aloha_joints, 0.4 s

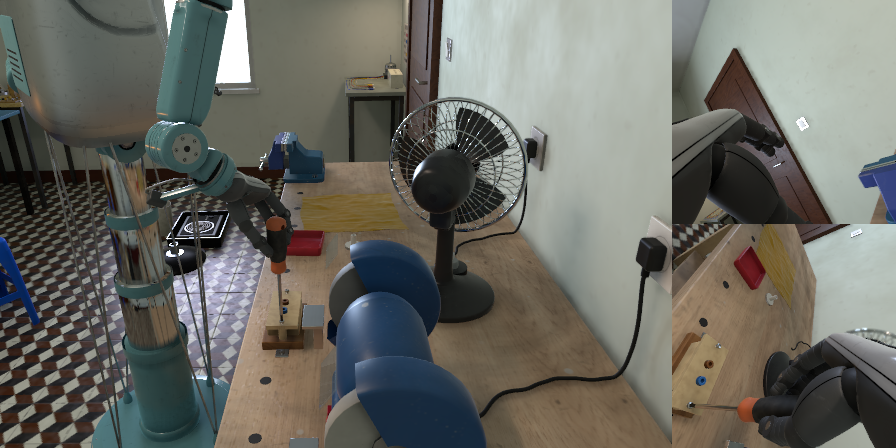R joints -14 98 -97 92 -91 -66 146, 48 -619 196, 22 -42 -88, 88 48 -1, 22, tips 16 28 124, 22 64 125, 4 66 125. L joints -33 23 4 109 7 9 27, 365 306 223, 71 -22 -67, -70 -10 -71, 96, tips 15 12 123, 21 -106 124, 4 -106 125. Torso joints 598. Base. Camera -335 -1312 577, 54 74 -41, 80 -60 -2
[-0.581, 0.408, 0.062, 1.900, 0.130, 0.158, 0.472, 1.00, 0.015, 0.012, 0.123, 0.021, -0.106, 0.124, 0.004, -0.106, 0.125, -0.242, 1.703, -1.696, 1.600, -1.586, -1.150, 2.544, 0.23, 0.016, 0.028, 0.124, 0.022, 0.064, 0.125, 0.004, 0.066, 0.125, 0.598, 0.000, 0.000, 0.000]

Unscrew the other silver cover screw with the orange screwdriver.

[-0.581, 0.407, 0.062, 1.901, 0.130, 0.156, 0.471, 1.00, 0.015, 0.012, 0.123, 0.021, -0.106, 0.124, 0.004, -0.106, 0.125, -0.262, 1.584, -1.632, 1.105, -2.279, -1.333, 2.590, 0.07, 0.018, 0.048, 0.118, 0.021, 0.052, 0.121, 0.004, 0.059, 0.122, 0.598, 0.000, 0.000, 0.000]
